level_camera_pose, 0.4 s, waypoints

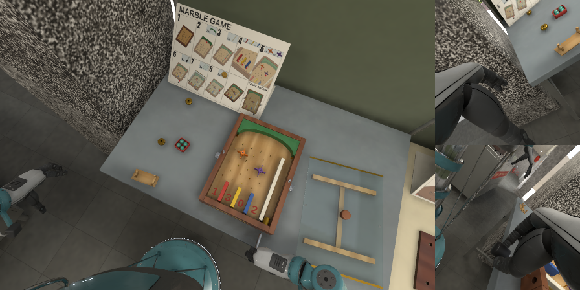R 118 767 -33, -24 97 11, -87 -26 42, 9, tips 15 30 124, 15 63 125, 7 45 62. L -478 681 146, 0 100 0, -23 0 -97, 96, tips 15 12 123, 21 -106 124, 4 -106 125. Base. Camera 808, 1 92 40, 100 -1 0
R530692242476597511413474542009t500500500i500500500m500500500 L381670286500600500477500403096t500500500i500500500m500500500 B500500500

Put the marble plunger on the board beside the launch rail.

R531692244477597512413474543000t501513496i502487496
